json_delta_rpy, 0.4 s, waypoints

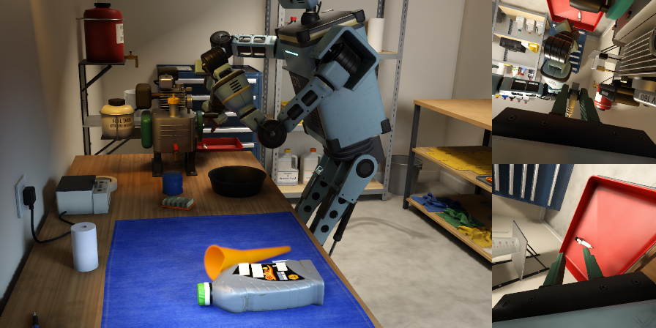R 418 -276 872, 11 -67 -73, -58 55 -60, 34. L 458 -8 1126, -1 -94 -35, 100 -1 0, 22. Base. Camera 684 1890 1353, -19 -94 -29, -98 19 2

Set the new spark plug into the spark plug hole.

{"right": {"position": {"x": 13.2, "y": 51.9, "z": 91.0}, "rotation": {"roll": 21.9, "pitch": -15.7, "yaw": 10.2}}, "left": {"position": {"x": -0.4, "y": -0.4, "z": 0.0}, "rotation": {"roll": 0.1, "pitch": 0.0, "yaw": 0.0}, "grip": 0.00}, "base": {"forward": -0.1, "left": 0.2, "turn_left": 0.0}}
